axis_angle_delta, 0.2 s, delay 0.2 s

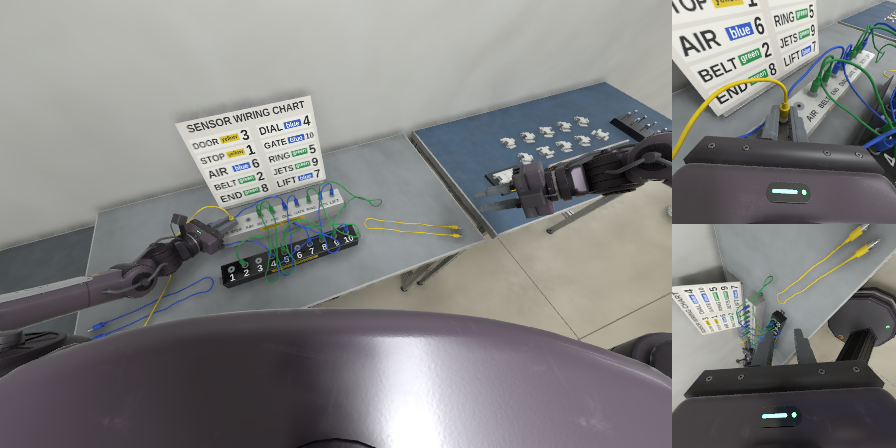R 446 -367 250, 22 65 -73, -54 -54 -64, 28. L 478 334 96, 78 -44 -44, -50 -87 -1, 13. Base. Head 0 60. Camera 119 -1 709, 50 0 -87, 0 -100 0

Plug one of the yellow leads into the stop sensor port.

right position: 0.1 0.0 -0.1; rotation: -0.61 0.79 0.07 0.1
left position: -0.4 0.2 -1.4; rotation: 0.30 0.95 0.02 1.1; gripper: 0.0
base: 0.0 0.0 0.0
head: -0.1 0.0
